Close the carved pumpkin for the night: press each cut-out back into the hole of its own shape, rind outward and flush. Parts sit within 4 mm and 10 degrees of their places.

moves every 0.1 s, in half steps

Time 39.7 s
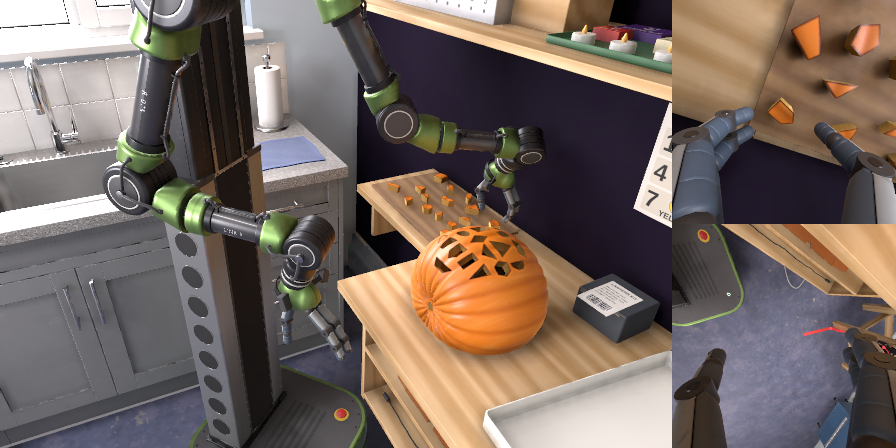C531 R485680431525595481578469446126t500425646i512574647m488574647e405605461 L609679560505600505435500576067t500543646i512459647m488459647e533605546

hold
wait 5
L497512500500498500500t500495500i500505500m500505500
L497526500
L499536498t500495500i500505500m500505500
L500538500500498500500t500495500i500505500m500505500
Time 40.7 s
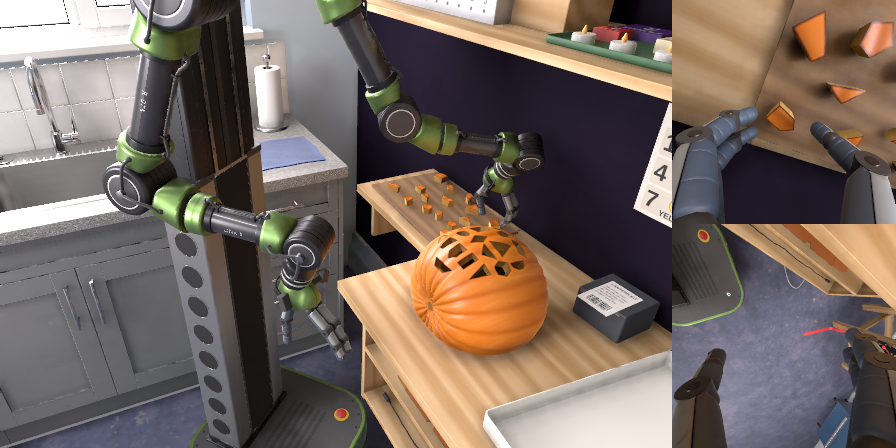C531 R485680431525595481578469446126t500425646i512574647m488574647e405605461 L609684560505600505434500575057t500538646i512464647m488464647e534604546

L500530500t500495500i500505500m500505500
L498522501t500495500i500505500m500505500
L497512500t500495500i500505500m500506500
L497506500t500495500i500505500m500506500
Lt500494500i500505500m500506500
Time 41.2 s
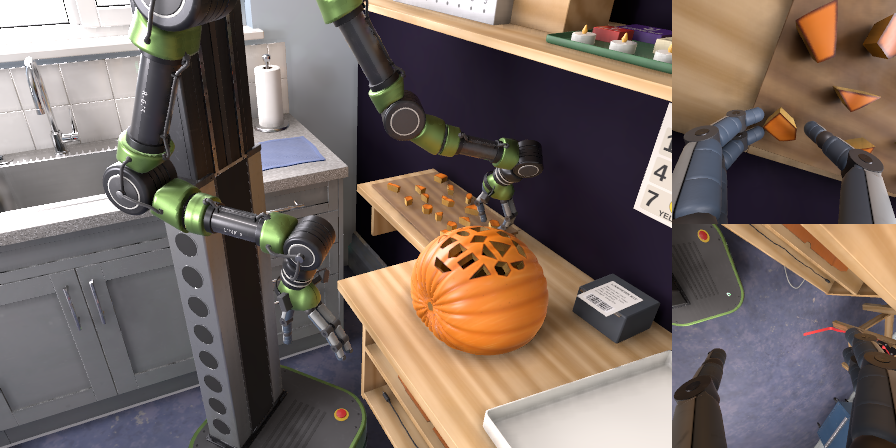C531 R485680431525595481578469446126t500425646i512574647m488574647e405605461 L609688560505600505433500575042t500530646i512471647m488472647e537603546

Lt500494500i500506500m500506500
Lt500494500i500506500m500506500
Lt500494500i500506500m500506500
Lt500494500i500506500m500506500
Lt500494500i500506500m500506500
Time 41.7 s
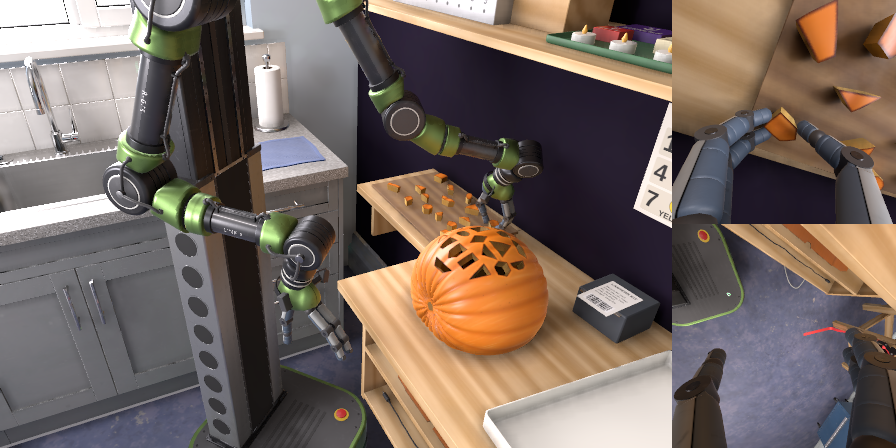C531 R485680431525595481578469446126t500425646i512574647m488574647e405605461 L609688560505600505433500575026t500522646i512479647m488479647e537603546

Lt500499500i500506500m500503500
L497494500t500497499i500502499m500503499
L497486500t500493497i500504498m500505498
L497472500t500489496i500505497m500507497
L497460500i500506497m500507497
L497456500i500507498
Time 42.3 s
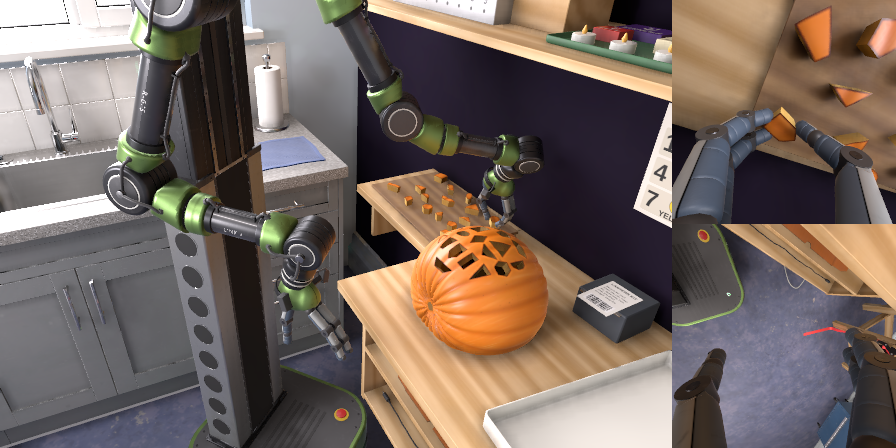C531 R485680431525595481578469446126t500425646i512574647m488574647e405605461 L609685560505600505433500575023t500520645i512480646m488481647e535604546

L497460500
L497474500
hold
hold
hold
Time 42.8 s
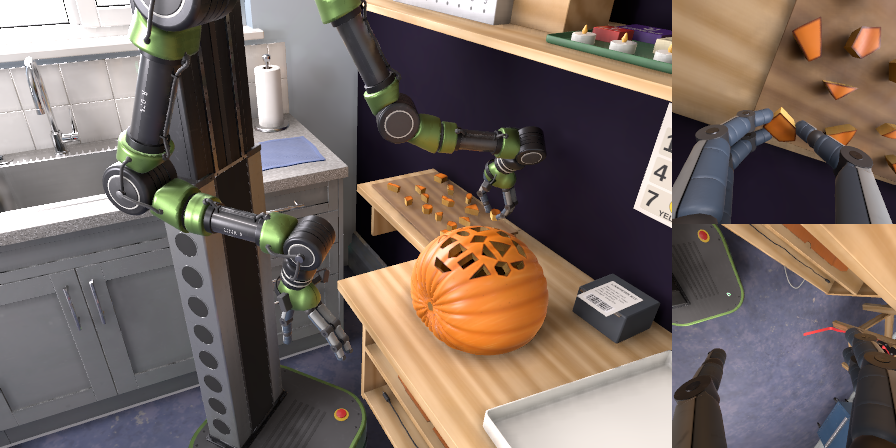C531 R485680431525595481578469446126t500425646i512574647m488574647e405605461 L609679560505600505433500575023t500520645i512480646m488481647e533605546

L501492492498494494500
L503488482496488485500
L501480467492478475500
L499472456490472467500
L492462441485462460500
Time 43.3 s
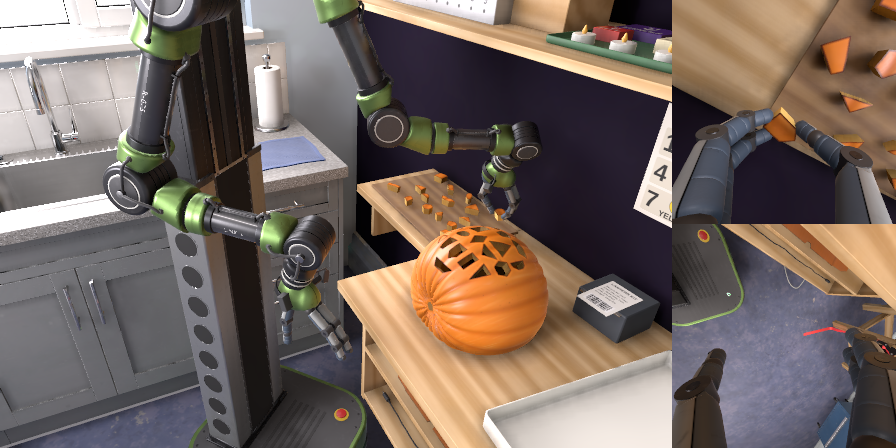C531 R485680431525595481578469446126t500425646i512574647m488574647e405605461 L610676554520598502425514564023t500520645i512480646m488481646e528607545

L485456426481456456500
L469450408477448454500
L454448397474440457500
L439442391472434461500
L429438395469430466500
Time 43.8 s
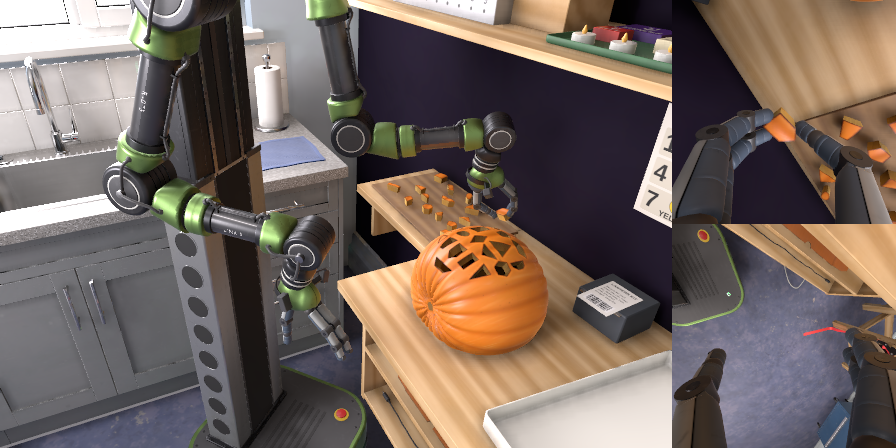C531 R485680431525595481578469446126t500425646i512574647m488574647e405605461 L603664533551586502416549523023t500520645i512480646m488481646e507613544

L424426399468430472500
L427414405466430476500
L431404406466434482500
L431400406467438486500
L430404402471444491500
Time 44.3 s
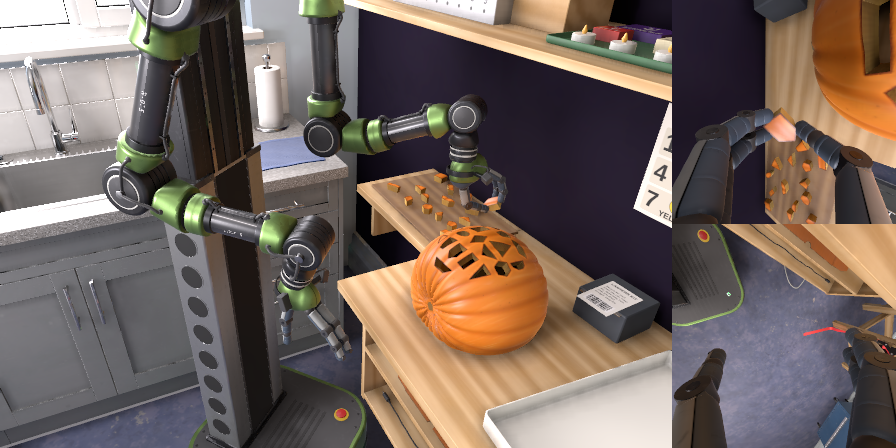C531 R485680431525595481578469446126t500425646i512574647m488574647e405605461 L587644512561578512428561468023t500520645i512480646m488481646e492614546

L428414396473448496500
L421430389474452501500
L417446384474454504500
L412464381477454507500
L409482381478454511500
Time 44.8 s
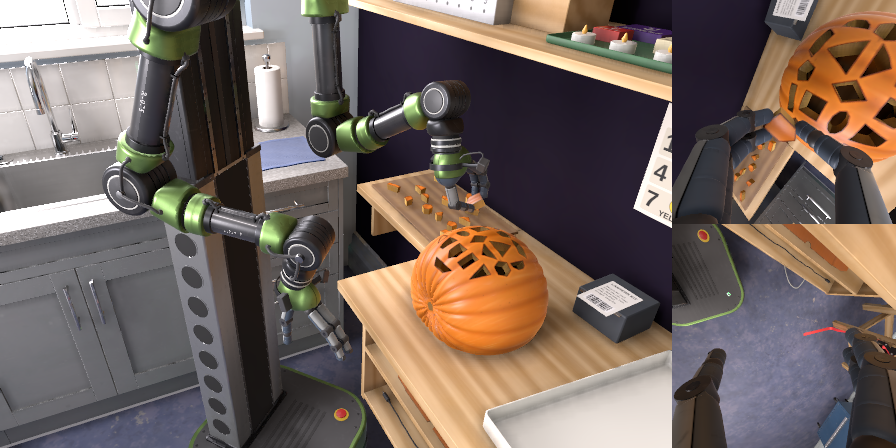C531 R485680431525595481578469446126t500425646i512574647m488574647e405605461 L569632487554582519446551434023t500520645i512480646m488481646e494614545

L413500382479454512500
L421516389481454511500
L434524401482458510500
L448528418485466507500
L473530450488478505500
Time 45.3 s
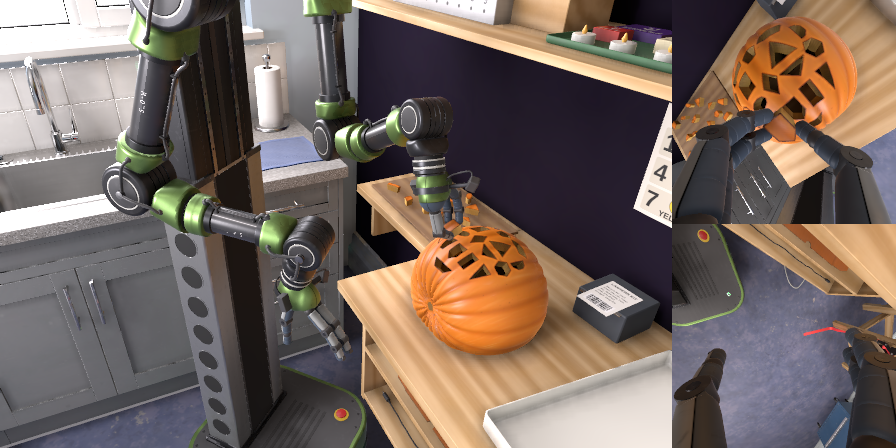C531 R485680431525595481578469446126t500425646i512574647m488574647e405605461 L554635465541588524467539414023t500520645i512480646m488481646e498614537

L493532480
L504526499
L507518505
hold
hold
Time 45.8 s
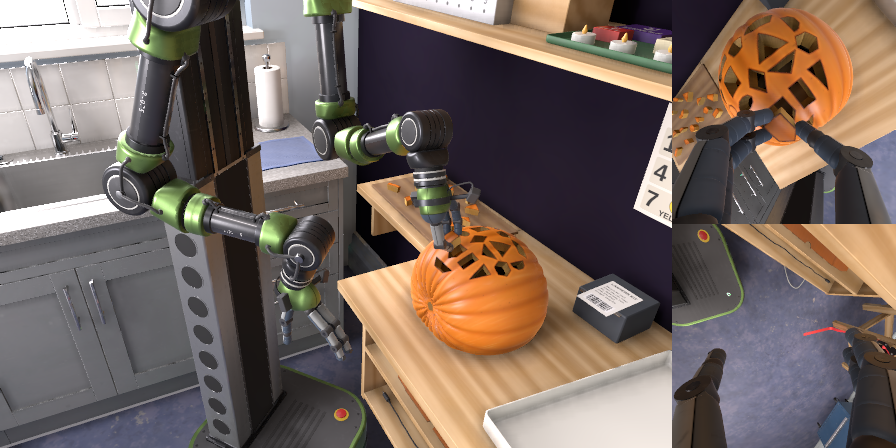C531 R485680431525595481578469446126t500425646i512574647m488574647e405605461 L554640464540589523469536412023t500520645i512480646m488481646e497614537

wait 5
L500500503
L500500503500498500500
hold
hold
L498498501
hold
L503506503
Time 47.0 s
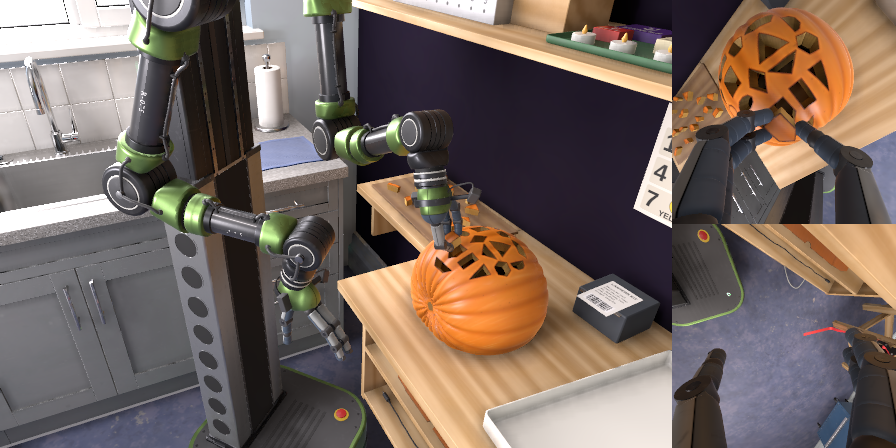C531 R485680431525595481578469446126t500425646i512574647m488574647e405605461 L554640464539589523469536412023t500520645i512480646m488481646e497614537

L507512502
L508516504502500499500
L507514505
L504510505
hold
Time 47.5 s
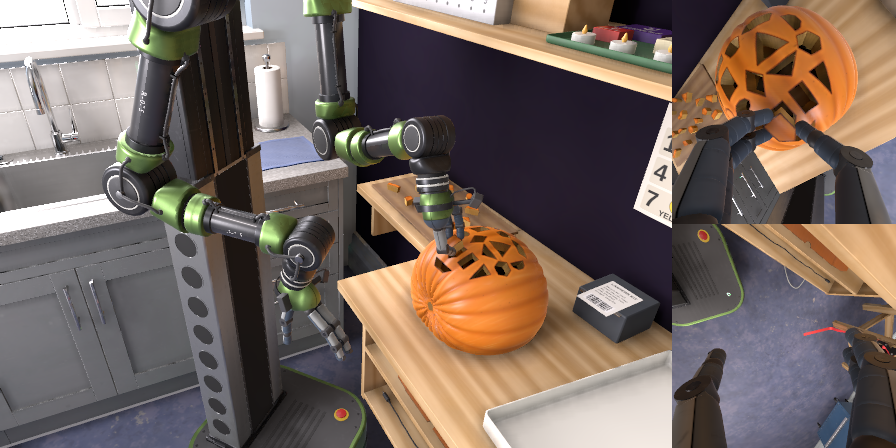C531 R485680431525595481578469446126t500425646i512574647m488574647e405605461 L556643465540589524470537412023t500520645i512480646m488481646e497614538

hold
hold
L500502500
L503506500498500501500
L504510502
L505510503
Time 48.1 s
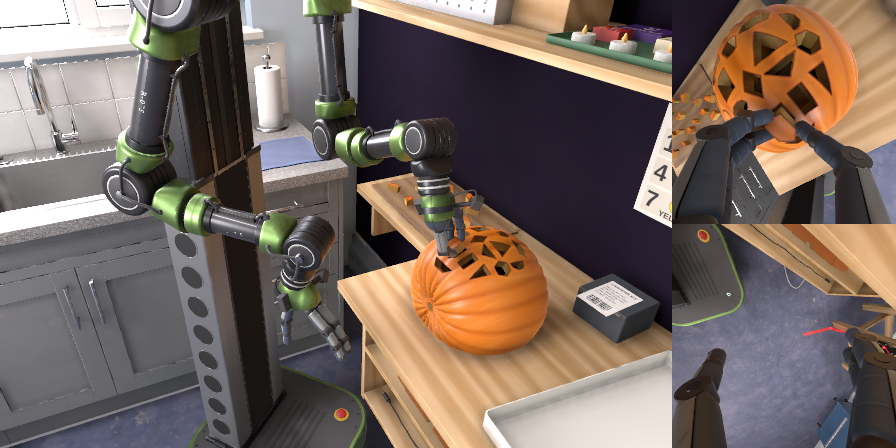C531 R485680431525595481578469446126t500425646i512574647m488574647e405605461 L556644465539589523469537412023t500520645i512480646m488481646e497614538

L505512506
L505512506
L504510505
L503506503
hold
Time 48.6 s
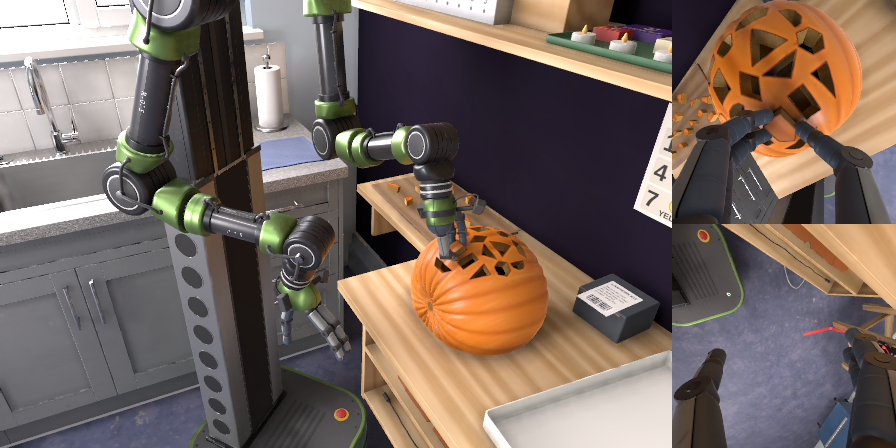C531 R485680431525595481578469446126t500425646i512574647m488574647e405605461 L558647465539589523469536412023t500520645i512480646m488480646e497614538

hold
Lt500496499i500504499m500504499
Lt500501500i500501500m500501500
Lt500502500i500498500m500499500
Lt500503500i500497500m500497500
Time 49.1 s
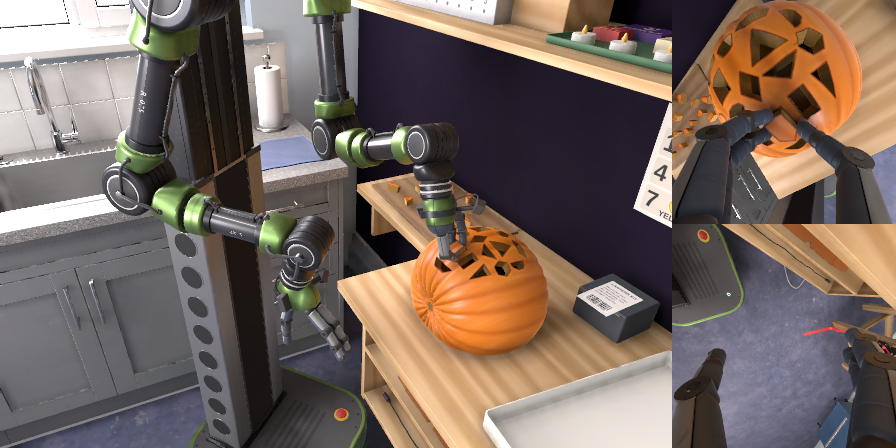C531 R485680431525595481578469446126t500425646i512574647m488574647e405605461 L558647465539589523469536412026t500522645i512479646m488480647e497614538

Lt500503500i500495500m500496500
Lt500505500i500494500m500494500
Lt500505501i500494501
Lt500505501i500498500
L497496500t500504501m500499500
L492486499t500504500
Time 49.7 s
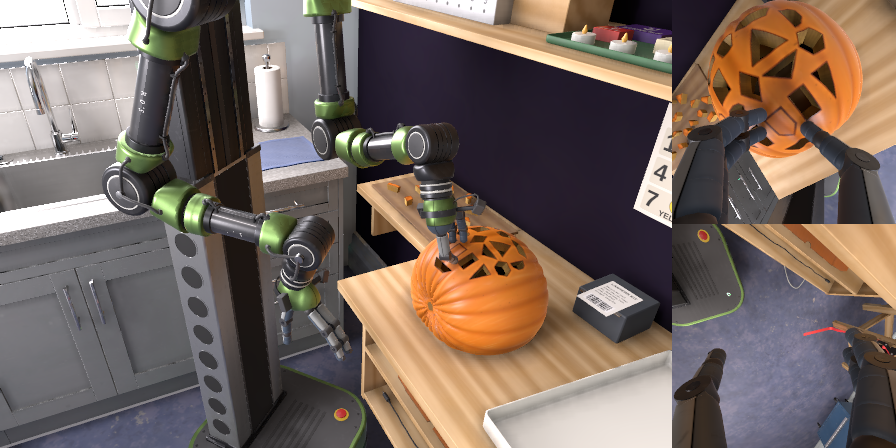C531 R485680431525595481578469446126t500425646i512574647m488574647e405605461 L558647465539589523469536412037t500528646i512473647m488473647e497614539

L493476511t500502500
L504472536t500499500
L512482548t500498500
L514498538
L511512519
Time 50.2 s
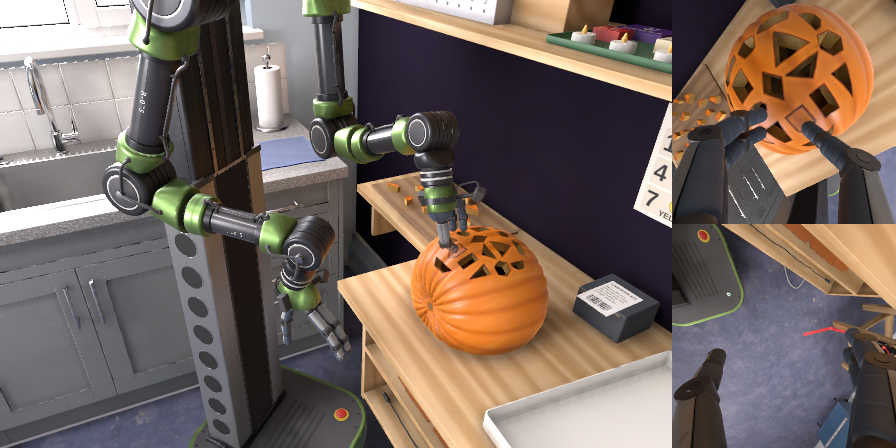C531 R485680431525595481578469446126t500425646i512574647m488574647e405605461 L559643471539589523469536412037t500528646i512474646m488473647e496614541

L509516508
L507512502
L505510503
L507510505502500499500
hold
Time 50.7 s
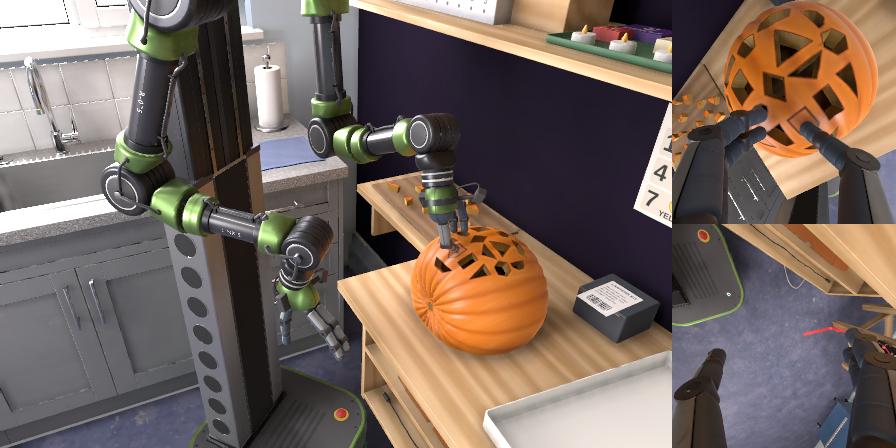C531 R484680431525595481578469446126t500425646i512574647m488574647e405605461 L559644472539589522469536412035t500526645i512474646m488473647e495614542

hold
L497490503t500507501i500496500m500496500
L490472503503498500500t500515501i500489500m500490500
L495452522500492503500t500515501i500490500m500490500
L504442551497486505500t500507500
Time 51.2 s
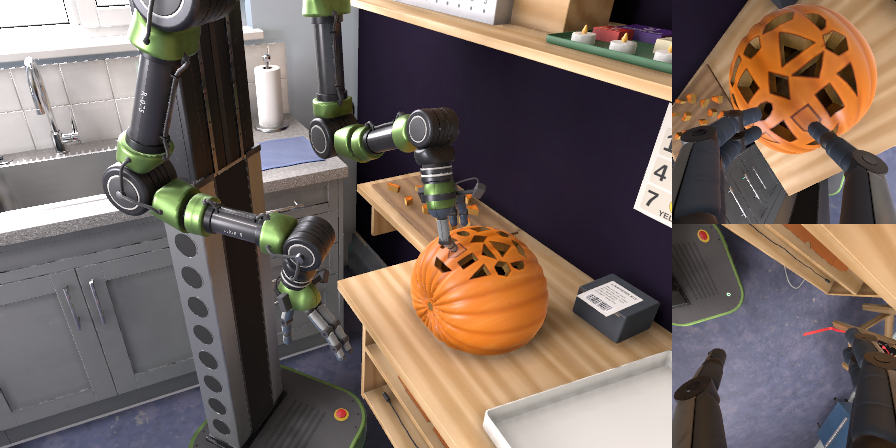C531 R485680431525595481578469446126t500425646i512574647m488574647e405605461 L559641473539589523470536412055t500538646i512466646m488466647e496614542

L523448588491478508500t500500499
L535462615488470508500t500498500
L548492627484464506500
L555520629481460503500
L554546625481456503500
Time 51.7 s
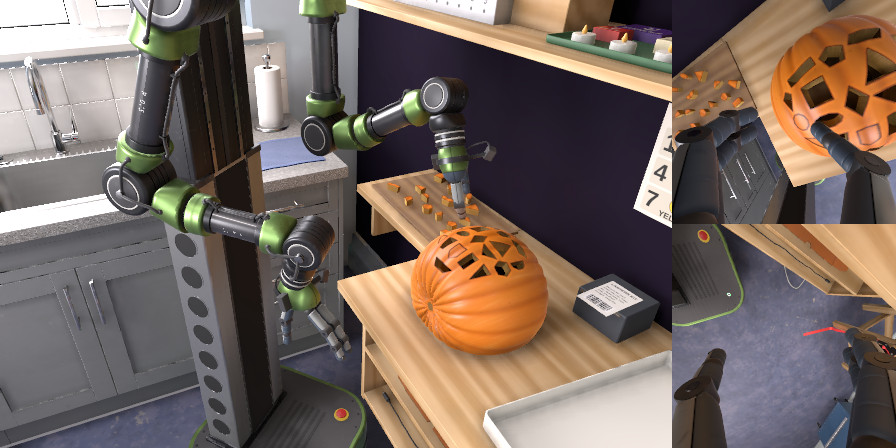C531 R485680431525595481578469446126t500425646i512574647m488574647e405605461 L567635496529593521489525404058t500539646i512463646m488463647e490614548

L547562623484456503500
L537572621489458509500
L528576623492462515500
L527580621490466519500
L523584620487470519500
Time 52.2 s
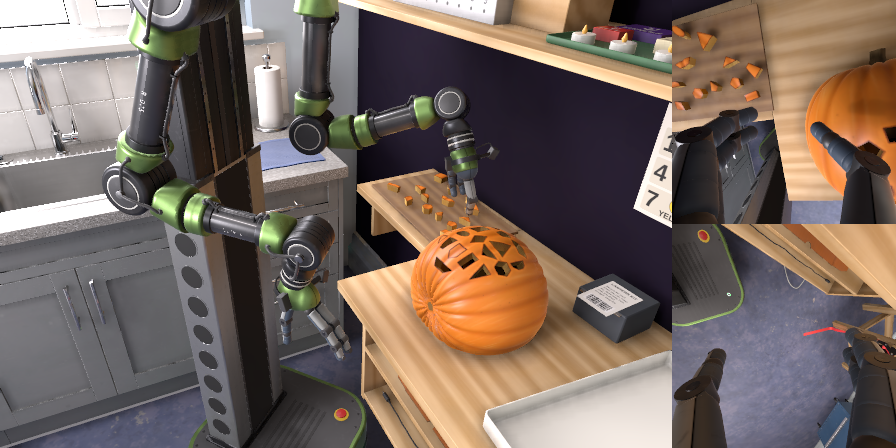C531 R485680431525595481578469446126t500425646i512574647m488574647e405605461 L575650523514597518517515403058t500538646i512463646m488463647e482614548

L523586617482470516500
L520586617481470511500
L518580614482470507500
L512572610484472506500
L508558599487476503500
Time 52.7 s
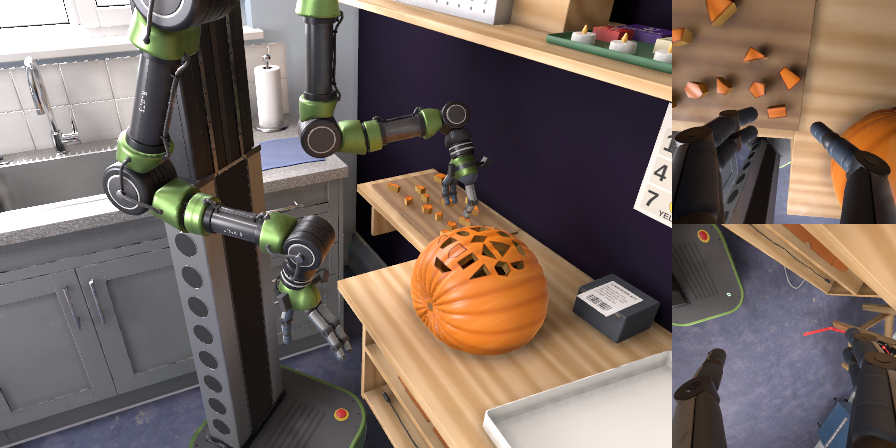C531 R485680431525595481578469446126t500425646i512574647m488574647e405605461 L579669548502600505538504408058t500538646i512463646m488463647e486614545

L504546585490480503500
L500540555494488502500
L501538528
L498530507
L498518501
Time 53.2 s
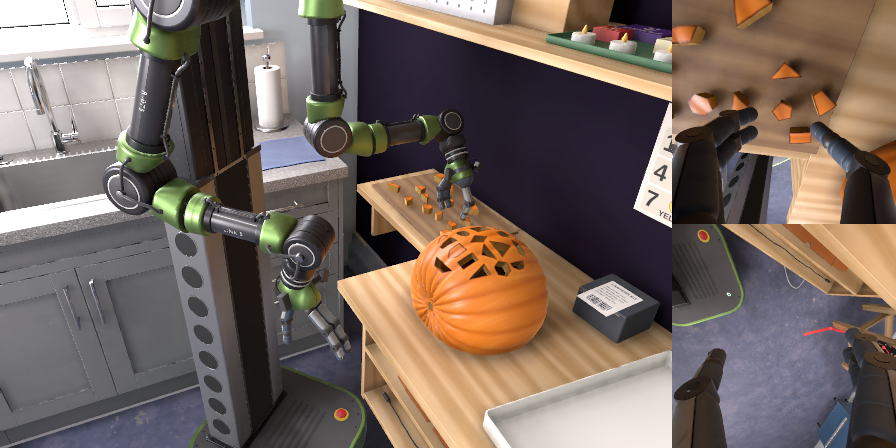C531 R485680431525595481578469446126t500425646i512574647m488574647e405605461 L580678560500600500546500411058t500538646i512463646m488463647e491614546

L499508498
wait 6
L499498498
hold
hold
hold
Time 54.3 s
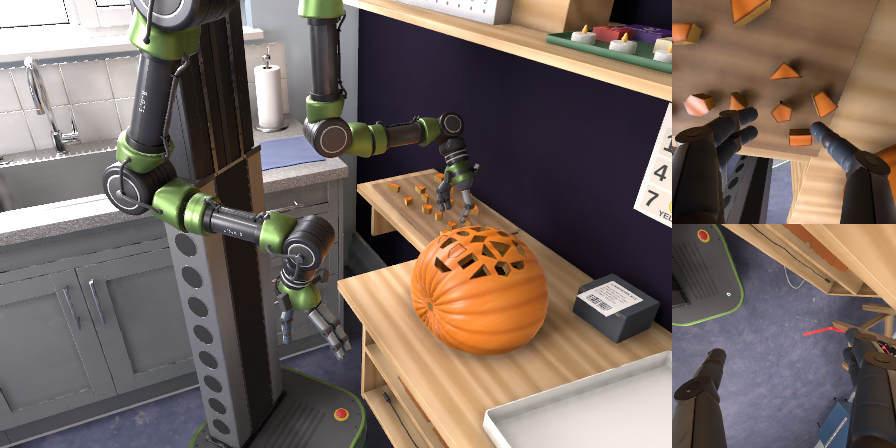C531 R485680431525595481578469446126t500425646i512574647m488574647e405605461 L580679559500600500546500411058t500538646i512463646m488463647e491614546

L497514500t500495500i500505500m500505500
L498528501498500501500
L498540501t500495500i500505500m500505500
L500540500t500494500i500505500m500505500
L500532500t500494500i500505500m500505500
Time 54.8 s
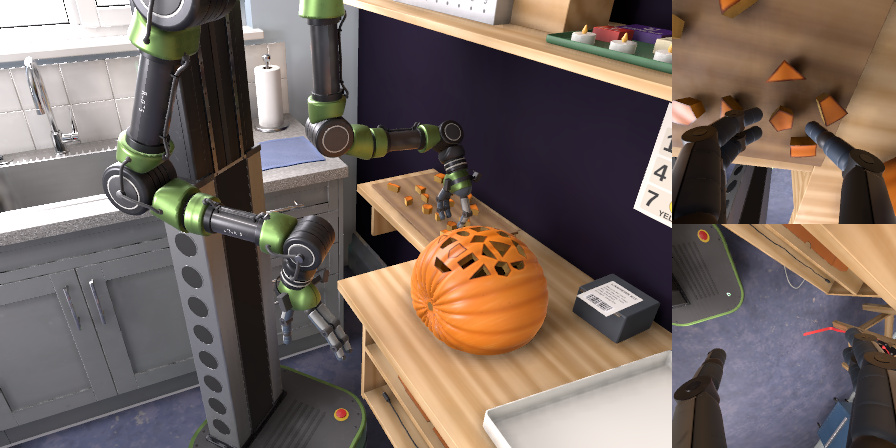C531 R485680431525595481578469446126t500425646i512574647m488574647e405605461 L580686559499600499546500411045t500532646i512469646m488469647e492614546

L500522500t500494500i500505500m500505500
L499512498t500494500i500505500m500505500
L497506500t500494500i500505500m500505500
Lt500494500i500505500m500505500
Lt500494500i500505500m500505500
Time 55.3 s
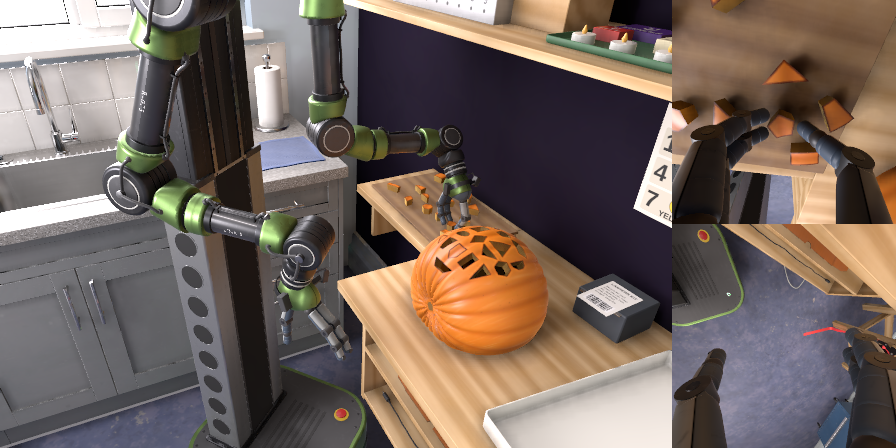C531 R485680431525595481578469446126t500425646i512574647m488574647e405605461 L580688559500600499546500411029t500522646i512477646m488477647e493614546

Lt500494500i500505500m500505500
Lt500494500i500505500m500505500
Lt500494500i500505500m500505500
Lt500498500i500505500m500505500
L500494500t500497499i500501500m500502500
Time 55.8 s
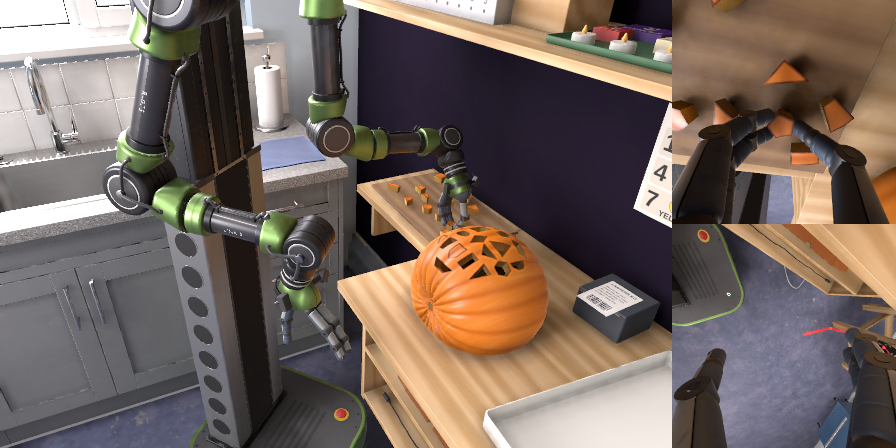C531 R485680431525595481578469446126t500425646i512574647m488574647e405605461 L580688559500600499546500411019t500518647i512481647m488482647e493614546

L500488500t500494497i500503498m500504498
L500474500t500490496i500505498m500505498
L497460500t500490496i500507497m500507497
L497456500
L497460500
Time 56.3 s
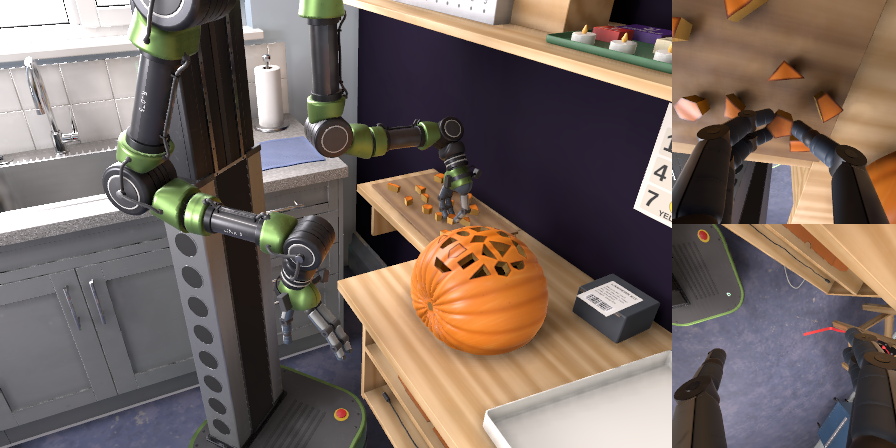C531 R485680431525595481578469446126t500425646i512574647m488574647e405605461 L580682559500600499546500411017t500515645i512481646m488482647e491614546

L500474500
hold
hold
hold
L503488482500502503500
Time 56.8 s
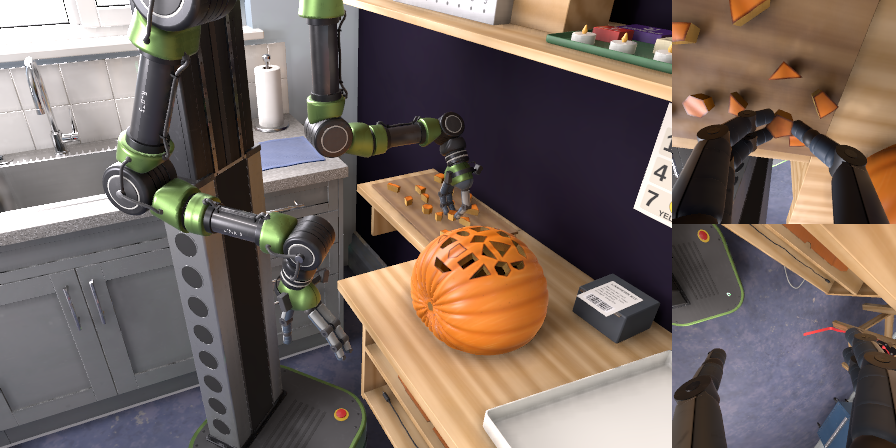C531 R485680431525595481578469446126t500425646i512574647m488574647e405605461 L580679559500600499546500411017t500515645i512481646m488482647e491614546

L509476461498506504500
L517458433497510505500
L521446414492512506500
L527430393489516509500
L530420380488516510500
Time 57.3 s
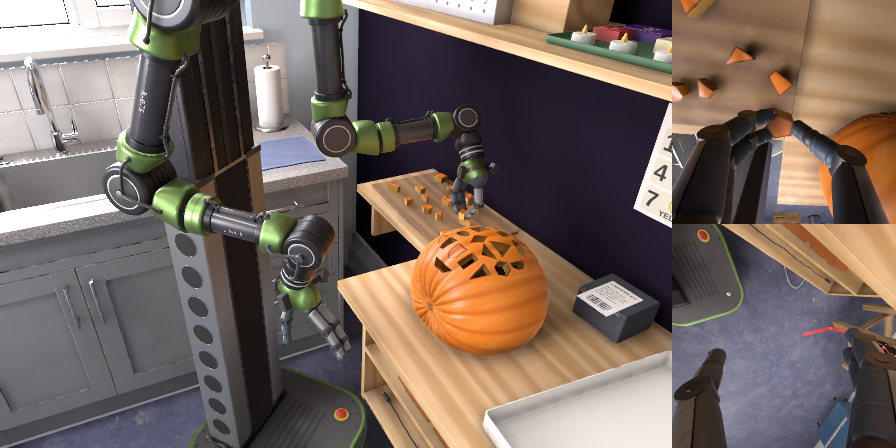C531 R485680431525595481578469446126t500425646i512574647m488574647e405605461 L584669542494600496538498408017t500515645i512481646m488482647e495614547

L529414373489518512500
L526412370490518513500
L525410369490520516500
L525408369489520518500
L529408370486518517500
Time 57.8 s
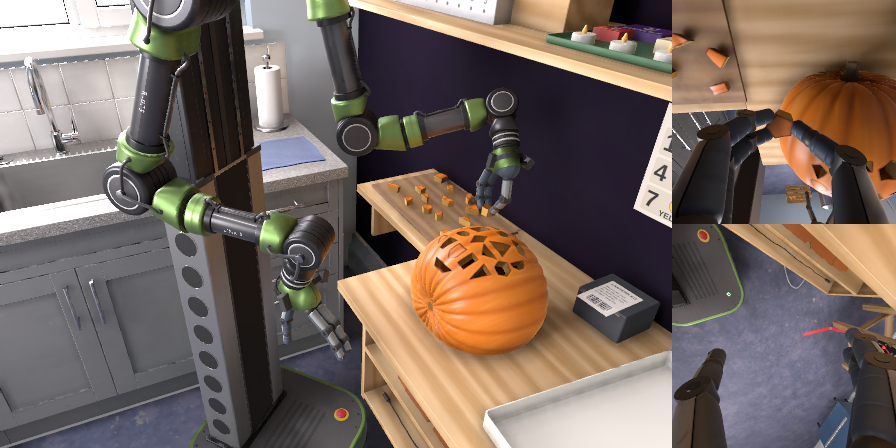C531 R485680431525595481578469446126t500425646i512574647m488574647e405605461 L590649513482598491525495403017t500515645i512481646m488482647e510613545

L530412372483516517500
L523422373485516516500
L510436376490518513500
L495450386498516510500
L484466401504514507500
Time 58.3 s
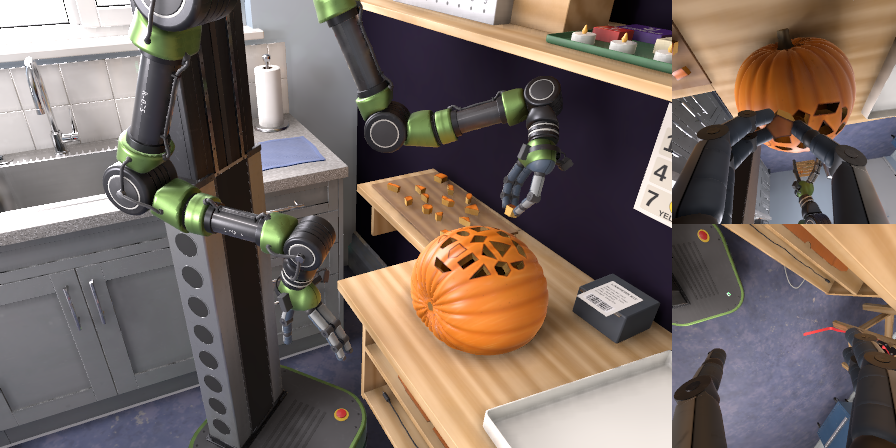C531 R485680431525595481578469446126t500425646i512574647m488574647e405605461 L593635486471595487513491401017t500515645i512481646m488482647e527607536

L480490433
L482512463501504502500
L487520488
L493516498
L496508501
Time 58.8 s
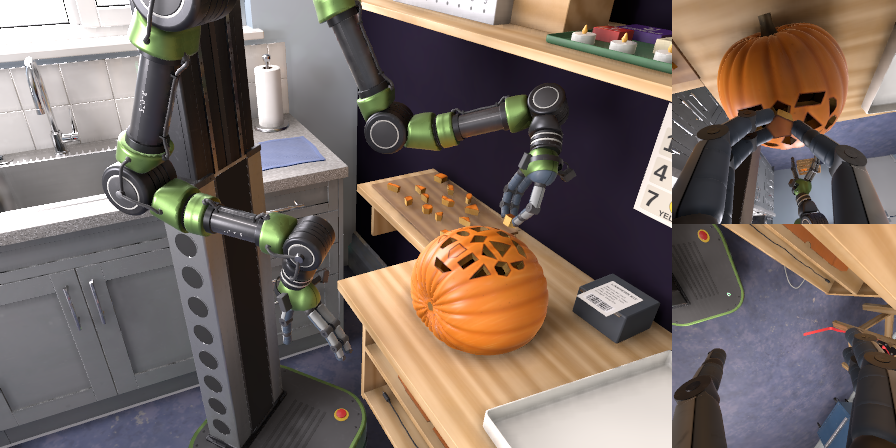C531 R485680431525595481578469446126t500425646i512574647m488574647e405605461 L591636479469594490510492401017t500515645i512481646m488482647e528606532

hold
hold
hold
L494508502
L491516505
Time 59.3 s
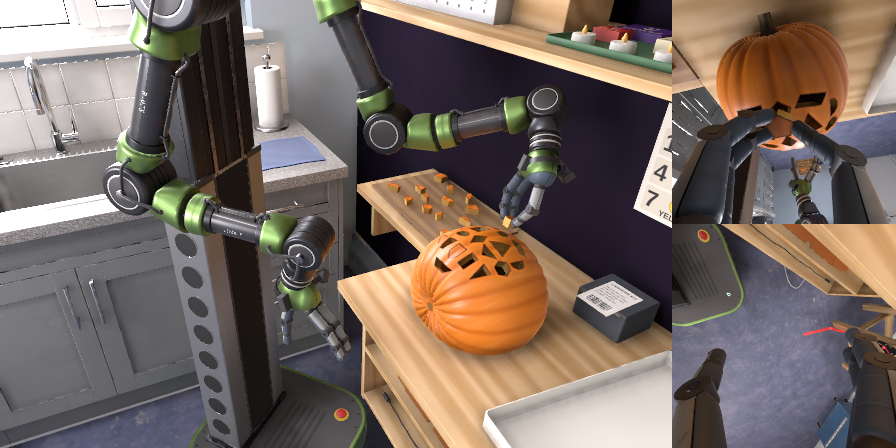C531 R485680431525595481578469446126t500425646i512574647m488574647e405605461 L590638479469594489511492401017t500515645i512481646m488482647e528606533

L490520503
L493516501
L494510500
hold
hold
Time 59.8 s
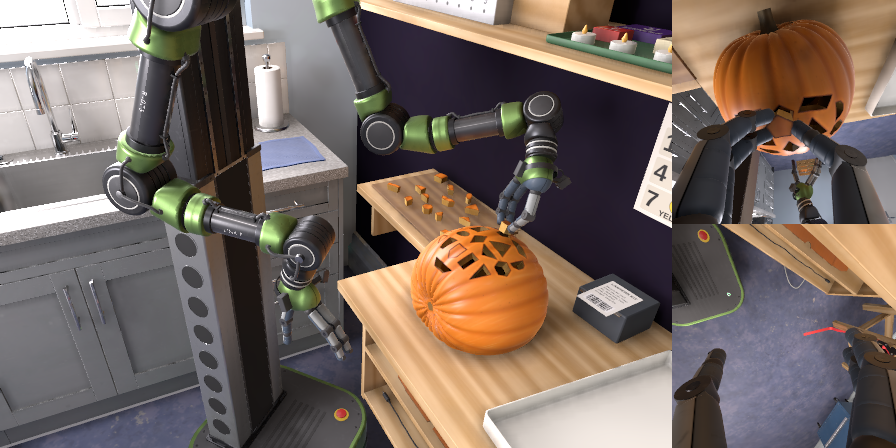C531 R485680431525595481578469446126t500425646i512574647m488574647e405605461 L589641479469594489511492401017t500515645i512481646m488482647e526607533

hold
hold
Lt500492497i500507498m500508497
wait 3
L498500501501502502500
L496502501
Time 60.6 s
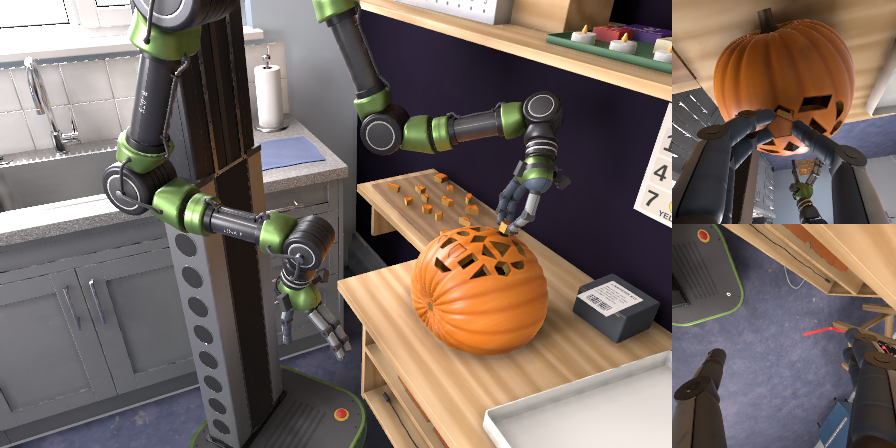C531 R485680431525595481578469446126t500425646i512574647m488574647e405605461 L589641479469594490510492401017t500516645i512481646m488482646e526607533

L494506500
L494508500
L494510500
L494510500
L494510500
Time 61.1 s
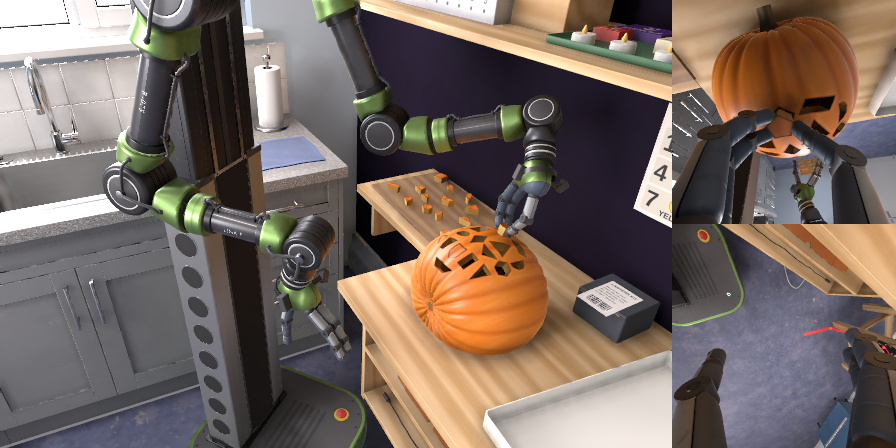C531 R485680431525595481578469446126t500425646i512574647m488574647e405605461 L588643479468594490510493401017t500516645i512481646m488482646e525607533

hold
L497504500
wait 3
Lt500496499i500504499m500504499
Lt500499500i500501500m500501500
Lt500502500i500498500m500499500
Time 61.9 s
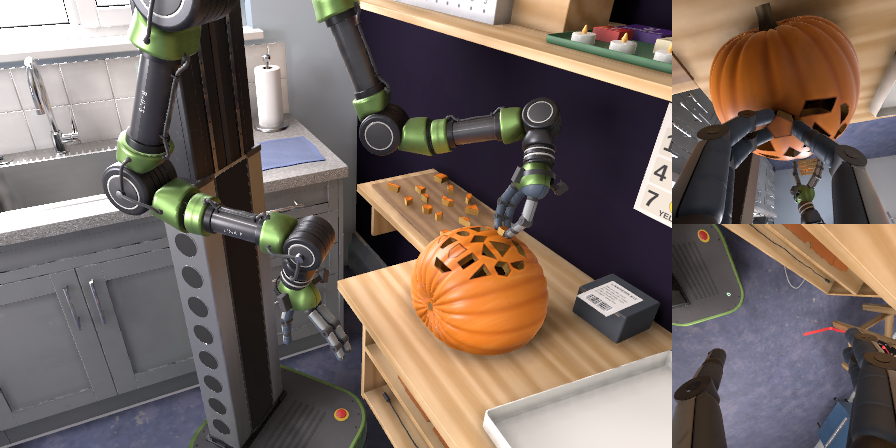C531 R485680431525595481578469446126t500425646i512574647m488574647e405605461 L588644479468594490510493401018t500516646i512480647m488481647e525608533

Lt500503500i500497500m500497500
Lt500504500i500496500m500496500
hold
Li500499500m500499500
Lt500503500i500501500
L500492503t500503500
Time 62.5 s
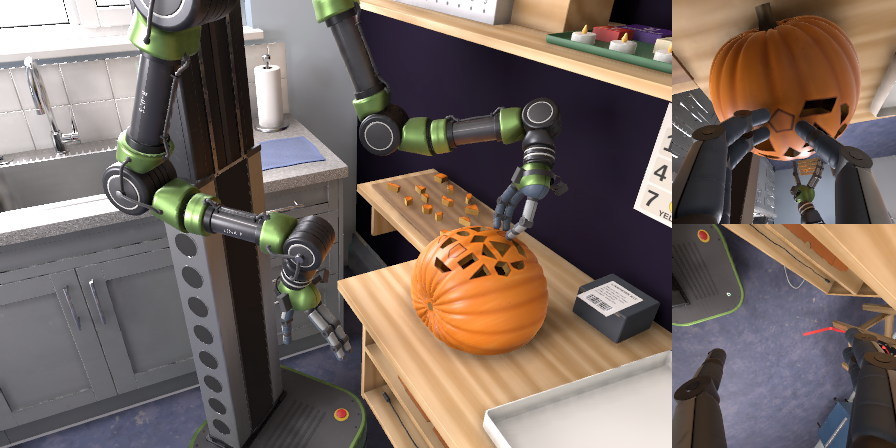C531 R485680431525595481578469446126t500425646i512574647m488574647e405605461 L588644479468594490510493401027t500522646i512477647m488477647e525608533

L503482503
L504478517
L501486541
L496502548
L490514532
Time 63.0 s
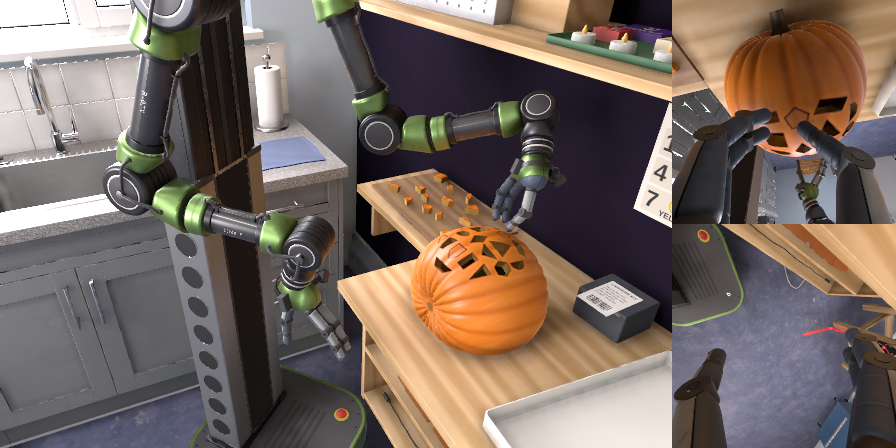C531 R485680431525595481578469446126t500425646i512574647m488574647e405605461 L588642485468594490510493401028t500523646i512478647m488478647e525608535

L492520512
L492518499
L493514498
hold
hold
Lt500502501
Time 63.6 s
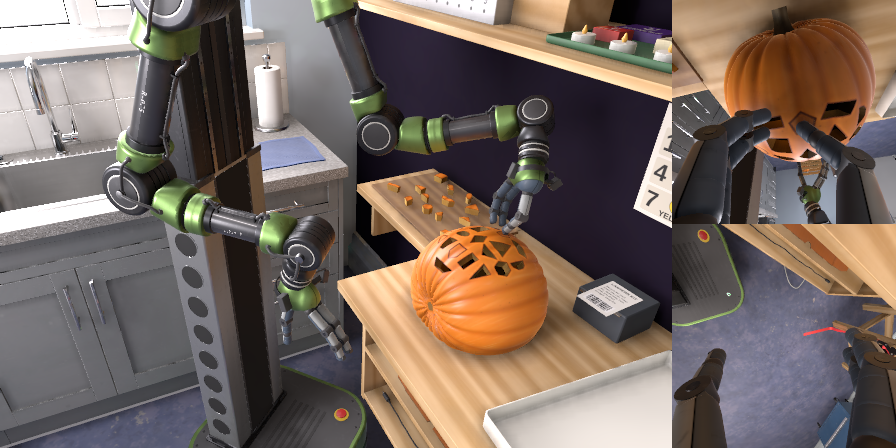C531 R485680431525595481578469446126t500425646i512574647m488574647e405605461 L588644485468594490510492401027t500522645i512478647m488478647e523609536

hold
hold
L503484503t500511501i500492500m500492500
L508468512501498502500t500518500i500488500m500488500
L511464543504486499500i500489500
L508476580507470496500t500506500
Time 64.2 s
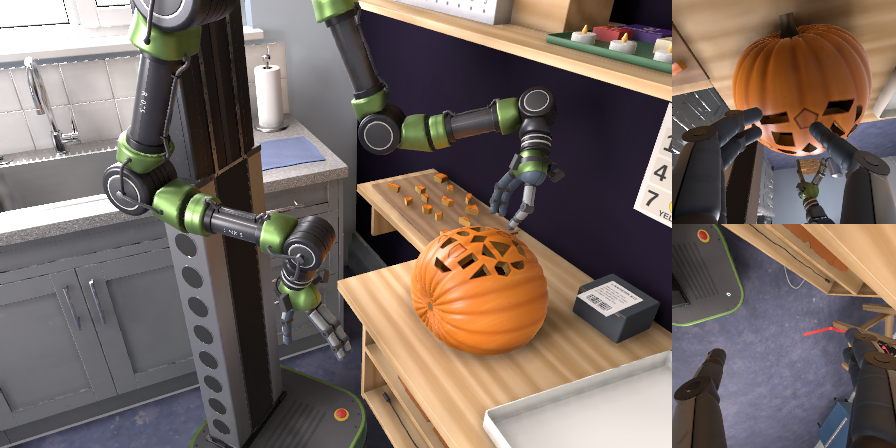C531 R485680431525595481578469446126t500425646i512574647m488574647e405605461 L589640489469594489515494401054t500539645i512467647m488467647e524608536

L499496616512454495500t500499500
L490512640512442495500t500497500
L481530647513436494500
L475544647516432494500
L471554642516432494500
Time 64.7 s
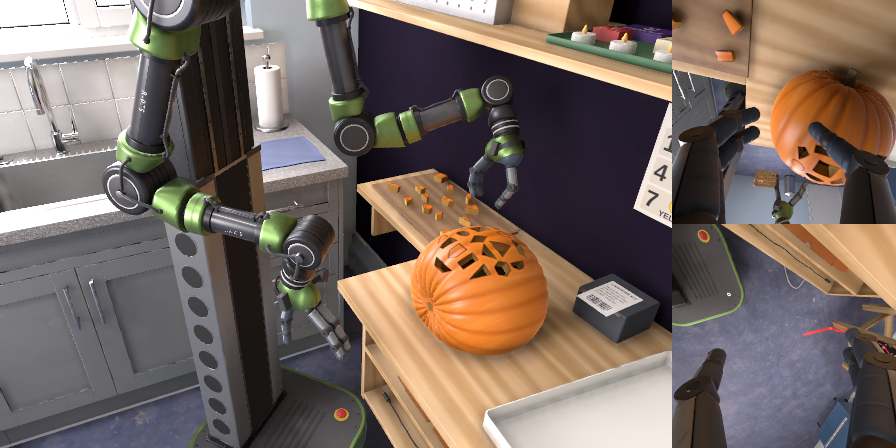C531 R485680432525595481578469446126t500425646i512574647m488574647e405605461 L587645519478597486557501418053t500536646i512466647m488466647e508613545

L470558641516432494500
L470556641516432494500
L470552644517432496500
L471548645516432497500
L470546647516432497500
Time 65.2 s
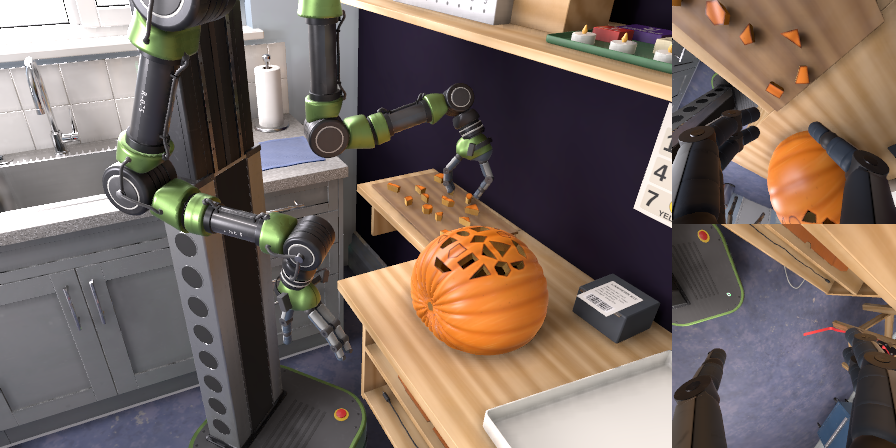C531 R485680431525595481578469446126t500425646i512574647m488574647e405605461 L581657551488598488590506457053t500536646i512466647m488466647e490614546

L468546645516432497500
L466548645517432496500
L464550643516432494500
L463552642516432494500
L465548635515436496500
